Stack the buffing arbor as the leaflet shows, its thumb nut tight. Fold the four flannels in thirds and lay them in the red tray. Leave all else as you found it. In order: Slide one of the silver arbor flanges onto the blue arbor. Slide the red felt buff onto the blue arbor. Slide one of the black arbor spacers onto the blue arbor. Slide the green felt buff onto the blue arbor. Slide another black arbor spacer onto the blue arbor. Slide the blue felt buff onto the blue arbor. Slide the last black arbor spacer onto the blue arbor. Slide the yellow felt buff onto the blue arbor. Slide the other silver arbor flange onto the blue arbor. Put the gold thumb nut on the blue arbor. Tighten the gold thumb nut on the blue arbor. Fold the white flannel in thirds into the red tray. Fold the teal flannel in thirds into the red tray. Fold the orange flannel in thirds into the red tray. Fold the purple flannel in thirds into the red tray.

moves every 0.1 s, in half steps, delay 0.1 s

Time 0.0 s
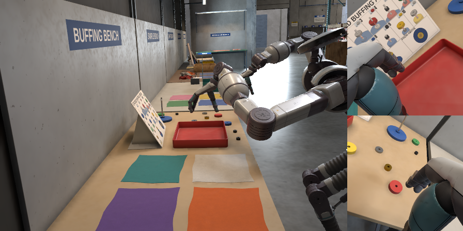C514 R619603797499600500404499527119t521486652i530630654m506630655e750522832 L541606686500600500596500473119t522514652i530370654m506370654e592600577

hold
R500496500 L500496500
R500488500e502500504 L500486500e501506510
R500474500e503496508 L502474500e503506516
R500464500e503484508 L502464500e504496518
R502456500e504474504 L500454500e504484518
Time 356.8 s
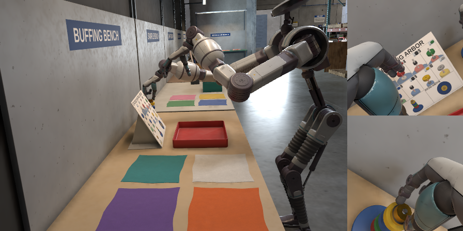C514 R454604795499600500400499509008t507539653i535579655m509555588e589575821 L504556713500600500599500490119t522514652i530370654m506370654e580567631

Rt514505498i492496498
Rt513506498i493494498
R500500500t510508498i495493498
Rt504499500i496502500
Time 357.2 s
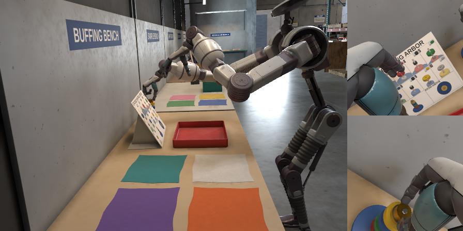C514 R454604795499600500400499509014t519534653i524583655m509555588e589575821 L504556713500600500599500490119t522514652i530370654m506370654e580567631

Rt502496500i499505500
Rt500496500i500505500
Rt495498500i506503500
Rt486502500i513498500
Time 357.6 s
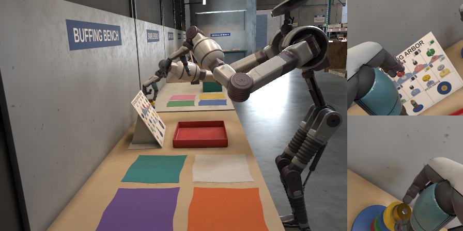C514 R454604795499600500400499509020t521531654i523588655m509555588e589575821 L504556713500600500599500490119t522514652i530370654m506370654e580567631

Rt481508500i517492500
Rt484510499i515490500
Rt493510499i507491499
Rt502510500i499491499
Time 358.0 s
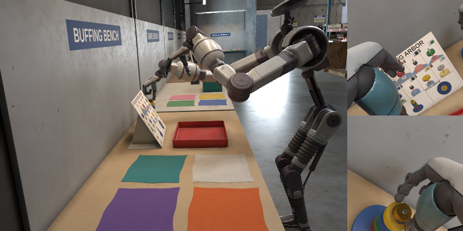C514 R454604795499600500400499509006t500540653i544578655m509555588e589575821 L504556713500600500599500490119t522514652i530370654m506370654e580567631

Rt507510500i494491498
Rt509506500
Ri496495499
Rt509504500i496496499
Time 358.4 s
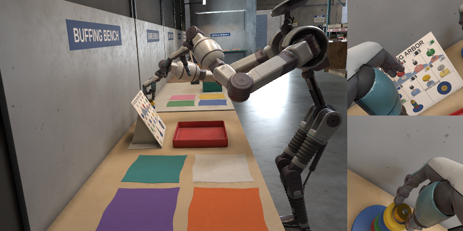C514 R454604795499600500400499509002t503543653i540575655m509555588e589575821 L504556713500600500599500490119t522514652i530370654m506370654e580567631

Rt510503500i494497499
Rt511503499i492497498
Rt512503499i491497498
Rt512504498i491496498
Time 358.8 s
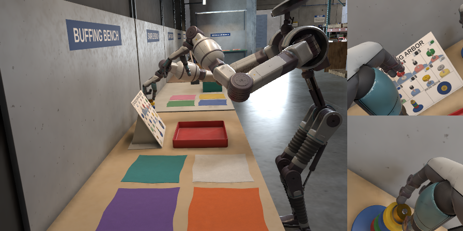C514 R454604795499600500400499509009t510538654i533580655m509555588e589575821 L504556713500600500599500490119t522514652i530370654m506370654e580567631

Rt512506498i492495498
Rt511507498i494494498
Rt507499500i496502500
Rt504497500i498504500
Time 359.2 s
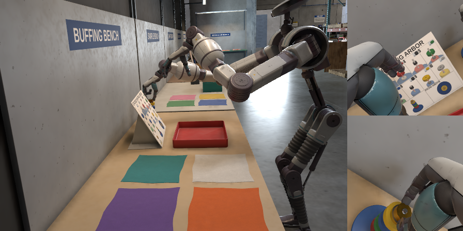C514 R454604795499600500400499509014t518535654i524583655m509555588e589575821 L504556713500600500599500490119t522514652i530370654m506370654e580567631

Rt502496500i499505500
Rt497497500i503504500
R500502500t489500500i510500500
Rt483505500i517495500
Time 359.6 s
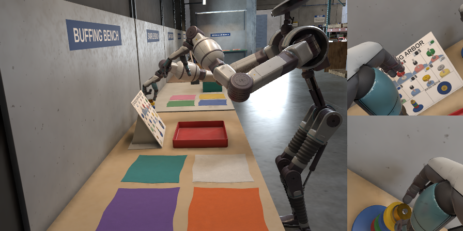C514 R454604795499600500400499509020t517531654i527588655m509555588e589575821 L504556713500600500599500490119t522514652i530370654m506370654e580567631

Rt482510500i517490500
Rt489510499i510490499
Rt499510499i502491499
Rt506510500i496491499
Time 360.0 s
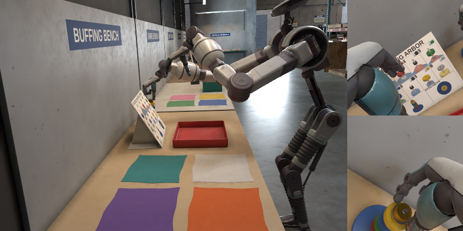C514 R454604795499600500400499509004t500541653i543576654m509555588e589575821 L504556713500600500599500490119t522514652i530370654m506370654e580567631

Rt508509500i494492499
Rt507505500i495495499
Rt508504500i496496499
Rt509502500i495497498
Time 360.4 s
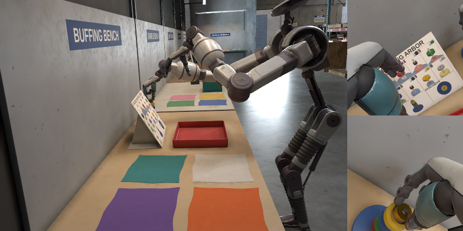C514 R454604795499600500400499509001t503544653i540574655m509555588e589575821 L504556713500600500599500490119t522514652i530370654m506370654e580567631

Rt511502499i493498498
Rt513502499i492498498
Rt514503499i491497498
Rt514504498i492496498
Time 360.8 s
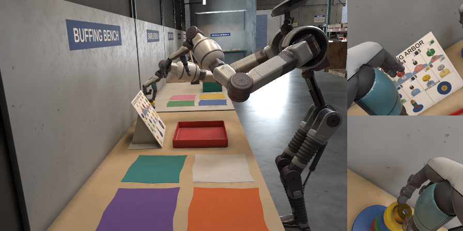C514 R454604795499600500400499509009t509538653i533580655m509555588e589575821 L504556713500600500599500490119t522514652i530370654m506370654e580567631

Rt513506498i493495498
Rt511507498i495494498
Rt506498500i497503500
Rt504495500i498506500
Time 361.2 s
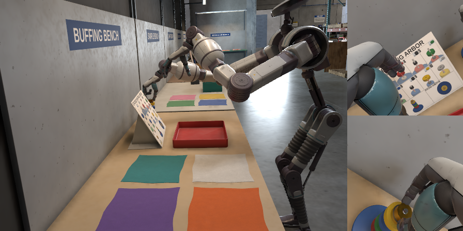C514 R454605795499600500400499509014t518535653i524583654m509555588e589575821 L504556713500600500599500490119t522514652i530370654m506370654e580567631

Rt501496500i500505500
Rt494498500i507502500
Rt485503500i514496500
Rt481509500i517491500
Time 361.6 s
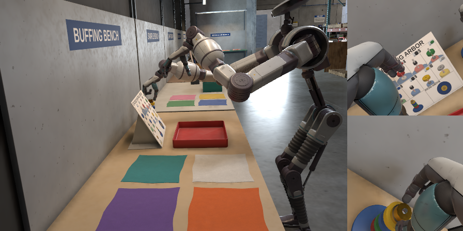C514 R454604795499600500400499509020t513531653i531587655m509555588e589575821 L504556713500600500599500490119t522514652i530370654m506370654e580567631

Rt485511500i513490500
Rt495510500i506491500
Rt503510500i498491499
Rt508510500i495491498
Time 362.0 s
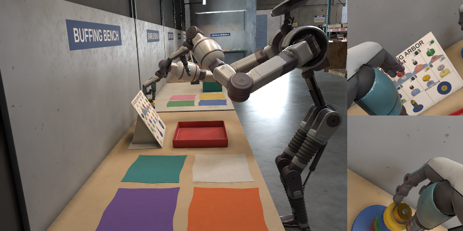C514 R454604795499600500400499509004t500541653i543576655m509555588e589575821 L504556713500600500599500490119t522514652i530370654m506370654e580567631

Rt508506500i495495498
Rt508504500i496496499
Rt509503500i495497499
Rt510502500i494498499
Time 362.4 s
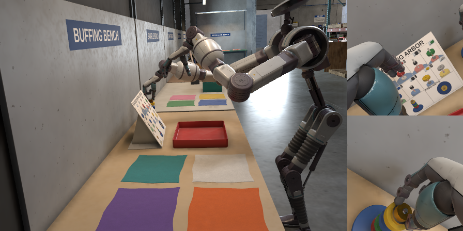C514 R454604795499600500400499509001t503543653i539575655m509555588e589575821 L504556713500600500599500490119t522514652i530370654m506370654e580567631

Rt512501499i492499498
Rt514502499i491498498
Rt515503499i491497498
Rt515504499i492495498
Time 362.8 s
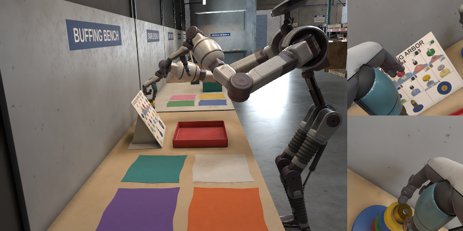C514 R454605795499600500400499509009t508538653i531581655m509555588e589575821 L504556713500600500600500490119t522514652i530370654m506370654e580567631

Rt515506499i494494498
Rt509497501i496502500
Rt508494501i499505501
Rt506494500i500506500
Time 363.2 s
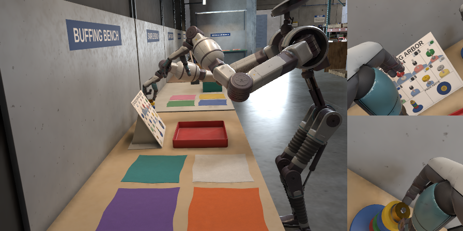C514 R454604795499600500400499509016t519533654i523585655m509555588e589575821 L504556713500600500599500490119t522514652i530370654m506370654e580567631

Rt497497500i504503500
Rt488501500i511499500
Rt482507500i517493500
Rt483511500i516490500
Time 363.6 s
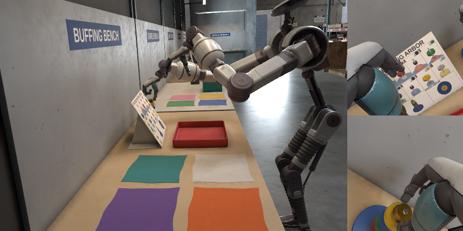C514 R454604795499600500400499509017t509532654i535585655m509555588e589575821 L504556713500600500600500490119t522514652i530370654m506370654e580567631

R500500500t491510499i509491499
Rt500510500i500491499
Rt506510500i495491499
Rt507509500i494492499
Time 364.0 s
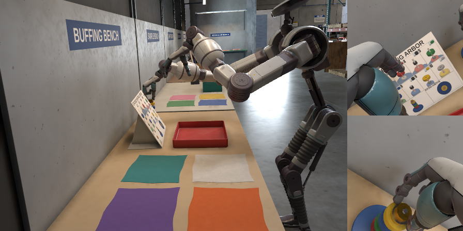C514 R454604795499600500400499509001t502543653i541574654m509555587e589575821 L504556713500600500599500490119t522514652i530370654m506370654e580567631

Rt508505500i496495499
Rt509504500i496497498
Rt510503499i495497498
Rt512502499i493498498
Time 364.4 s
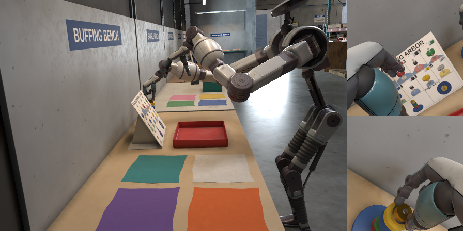C514 R454604795499600500400499509003t504542653i538576655m509555588e589575821 L504556713500600500599500490119t522514652i530370654m506370654e580567631

Rt513502499i492498498
Rt514503499i491497498
Rt514504499i491496498
Rt515505499i493495499
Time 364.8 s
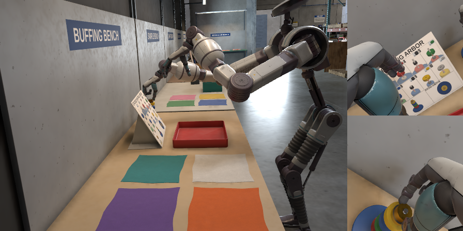C514 R454605795499600500400499509011t511537653i528582655m509555588e589575821 L504556713500600500599500490119t522514652i530370654m506370654e580567631

R500498498498500500500t513506499i496494499
Rt508503499i498496499
Rt507497500i499502499
Rt506494501i499506500
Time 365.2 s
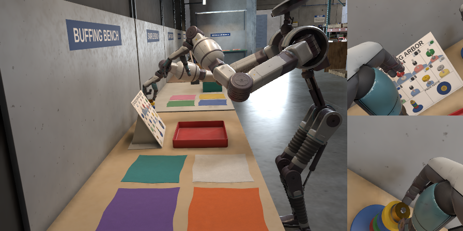C514 R454605796499600499400500509014t516535653i523583655m509555588e589575822 L504556713500600500599500490119t522514652i530370654m506370654e580567631

R500500496
Rt501497500
hold
hold
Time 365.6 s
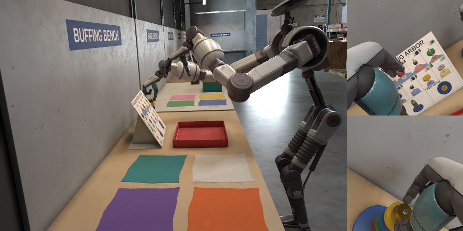C514 R454604795499600499400500509021t521530653i523588655m509555588e589575821 L504556713500600500600500490119t522514652i530370654m506370654e581567631

hold
Rt500499500i500499500m500500503
Rm500500505
Rm500500503
Rt500497500i499502500m500500502
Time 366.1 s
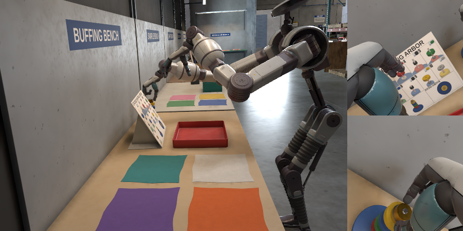C514 R454604795500600499400500509022t521529653i523588655m509554591e589575821 L504556713500600500599500490119t522514652i530370654m506370654e580567631

Ri499502500m500500501
hold
R500502500
hold
hold
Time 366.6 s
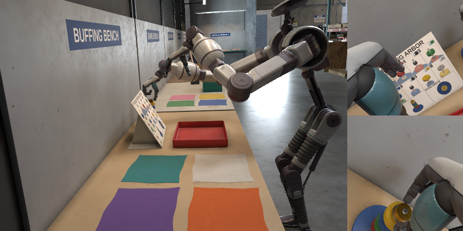C514 R454605795499600499400500509025t521527653i522589655m509555592e589575821 L504556713500600500599500490119t522514652i530370654m506370654e580567631

R500502500
hold
hold
R500502500
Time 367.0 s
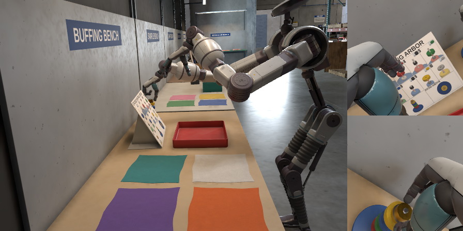C514 R454605795500600499400500509025t521527653i522589655m509555592e589575821 L504556713500600500599500490119t522514652i530370654m506370654e580567631

hold
hold
R500502500
hold
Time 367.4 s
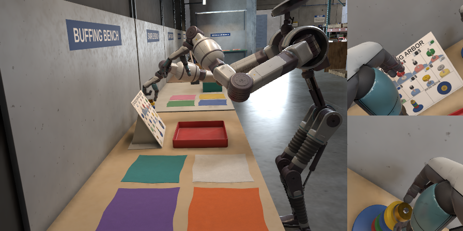C514 R454605795499600499400500509025t521527653i522589655m509555592e589576821 L504556713500600500599500490119t522514652i530370654m506370654e580567631

hold
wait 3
R500498500
R500496500
R500494500
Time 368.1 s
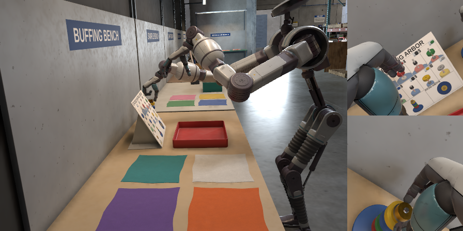C514 R454605795500600499400500509025t521527653i522589655m509555592e589576821 L504556713500600500599500490119t522514652i530370654m506370654e580567631

hold
R500496500
hold
hold
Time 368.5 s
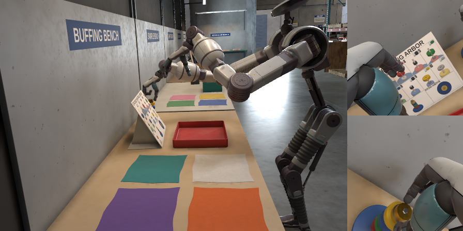C514 R454605795500600499400500509025t521527653i522589655m509555592e589575821 L504556713500600500599500490119t522514652i530370654m506370654e580567631

hold
Rt500502500i500498500
Rt501506500i501495500
Ri501495500
Rt500505500i500495500
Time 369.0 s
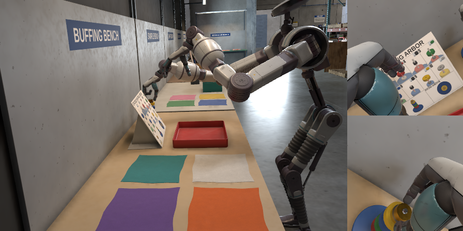C514 R454604795500600499400500509020t521530653i523586655m509555592e589575821 L504556713500600500599500490119t522514652i530370654m506370654e580567631

Rt500504500i500495500
Rt500503500i500499500
Rt500499500i500498500
Rt500504499i501494499m500500499
Rt500508498i501490498m500499496
Rt501510498i502489497
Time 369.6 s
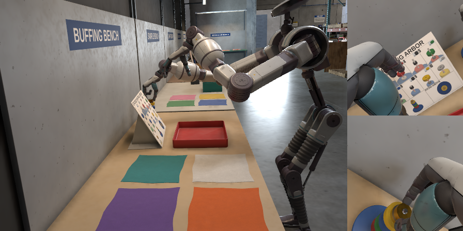C514 R454604795499600499400500509014t521534653i523583655m509554591e589575821 L504556713500600500599500490119t522514652i530370654m506370654e580567631

Rm500500496
Rt501510498i502488497m500500496
Rm500500496
Rm500500496
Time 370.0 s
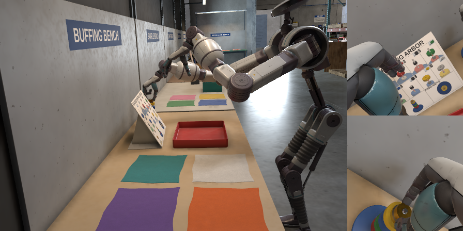C514 R454604795500600499400500509014t522534653i523582655m509554586e589575821 L504556713500600500599500490119t522514652i530370654m506370654e580567631

hold
Rm500500496
hold
hold
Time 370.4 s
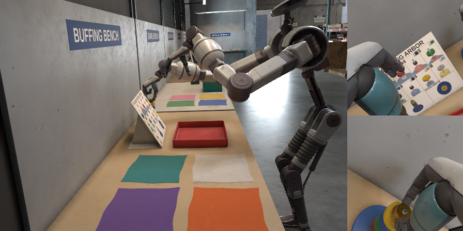C514 R454604795500600499400500509014t522534653i523582655m509554581e589575821 L504556713500600500599500490119t522514652i530370654m506370654e580567631

R502500500500506500500m500501498
R500500500500520500500
R500500500500530500500
R500500500502532500500
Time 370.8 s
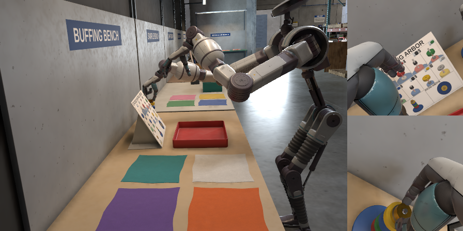C514 R454604795500600499402500521014t520534653i524582655m509555579e589576819 L504556713500600500600500490119t522514652i530370654m506370654e580567631

R500500500502532500500
R500498500502532500500
R500500500500488500500t506510498m500501499
hold
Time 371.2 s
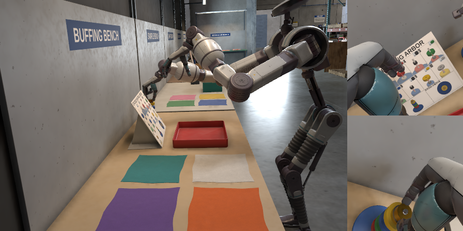C514 R454605795500600500405500532014t518534653i524582655m509555579e588576817 L504556713500600500599500490119t522514652i530370654m506370654e580567631

hold
hold
hold
Rt501506499i500495499
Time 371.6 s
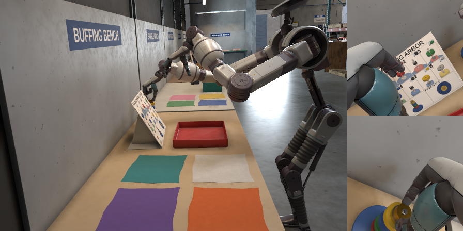C514 R454605795500600499404500526015t521534653i524582655m509556578e588576818 L504556713500600500599500490119t522514652i530370654m506370654e580567631

Rt501500500i501500500
Rt500499500i500501500
hold
Rt501499500i499500500
Rt501499500i500501500
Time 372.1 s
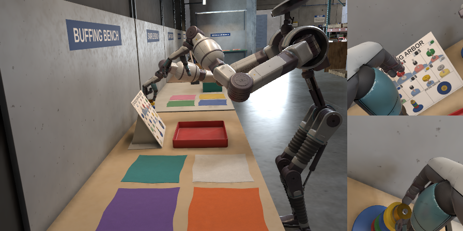C514 R454605795500600499404500526018t520532653i523584655m509556578e588576818 L504556713500600500599500490119t522514652i530370654m506370654e580567631

Rt501495500i500504500
hold
Rt500497500m500499504
Ri499501500m500499507
Rm500500507
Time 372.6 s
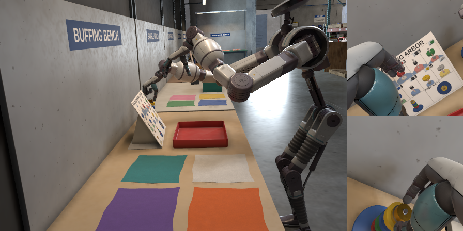C514 R454605795500600499404500526023t521528653i523587655m509555580e588576818 L504556713500600500599500490119t522514652i530370654m506370654e580567631

Rt500501500m500500508
Rm500500507
Rm500499505
Rm499500502
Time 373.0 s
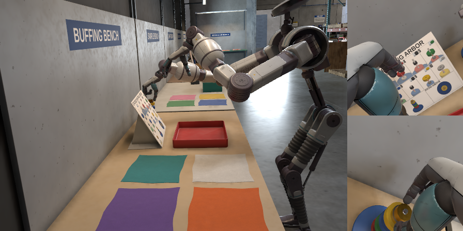C514 R454605795500600499404500526023t521528653i522588655m509555589e588576818 L504556713500600500599500490119t522514652i530370654m506370654e580567631

Rm499500502
R500500500500498500500
Rm500500501
R500500500500498500500
R500500500500498500500
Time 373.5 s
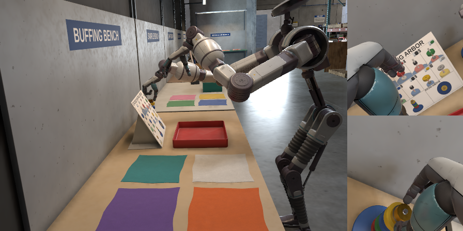C514 R454605795499600499403500526022t521529653i523588655m508554593e588576818 L504556713500600500599500490119t522514652i530370654m506370654e580567631

R500500502500498500500
hold
hold
hold
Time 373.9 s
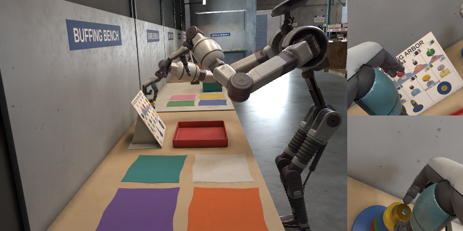C514 R454604795499600499403500525022t521529653i523588655m508554593e588576819 L504556713500600500599500490119t522514652i530370654m506370654e580567631

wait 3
Rt500504500i500496500
Rt500505500i500494500
Rt500505500i500494500
Rt500504500i500494500
Rt500502499i500497499
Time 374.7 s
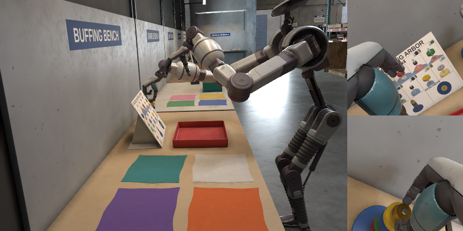C514 R454604795499600499403500525016t521533653i523583655m508554593e588576819 L504556713500600500599500490119t522514652i530370654m506370654e580567631

Rt501505499i501493498m500500498
Rt501509498i502490497m500499496
Rt501510498i502489497
Rt501511498m500500496
Rt501510498m500500496
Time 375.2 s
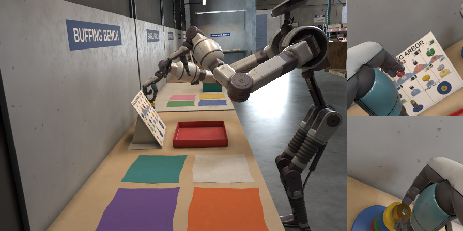C514 R454605795500600499403500525014t521533653i523582655m508554589e588576819 L504556713500600500599500490119t522514652i530370654m506370654e580567631

Rm500500496
Rm500500496
hold
Rm500500496
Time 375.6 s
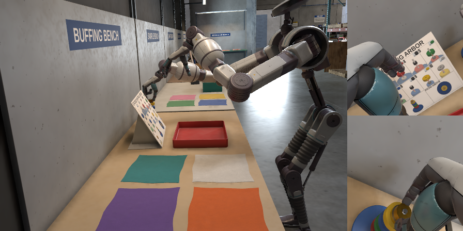C514 R454605795500600499403500525014t521533653i523582655m508554584e588576819 L504556713500600500599500490119t522514652i530370654m506370654e580567631

hold
Rm500501497
hold
hold
hold
